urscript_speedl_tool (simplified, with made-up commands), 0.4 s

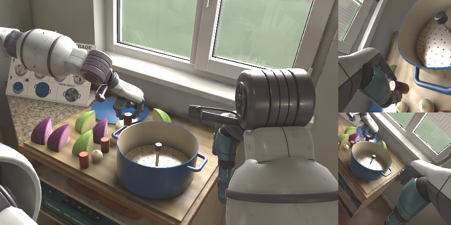R 142 377 462, 0 100 1, 11 -1 99, 119, tips 21 -14 152, 30 130 154, 6 130 154. L -108 539 940, -11 94 33, -95 0 -31, 13, tips 22 -34 153, 23 -81 155, 9 -55 81. Base. Camera 672, 4 48 88, 100 -9 0

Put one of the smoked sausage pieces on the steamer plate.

right: speedl(in_tool([0.000, 0.000, 0.000, 0.00, 0.00, 0.00]), a=5)
right: rq_move(0)
right: set_thumb([0.000, 0.000, 0.000])
right: set_index([0.000, 0.000, 0.000])
right: set_middle([0.000, 0.000, 0.000])
left: speedl(in_tool([0.091, -0.056, -0.224, -0.12, -0.02, -0.32]), a=5)
left: rq_move(255)
left: set_thumb([0.000, 0.000, 0.000])
left: set_index([0.000, 0.000, 0.000])
left: set_middle([0.000, 0.000, 0.000])
set_base([0.000, 0.000, 0.000])
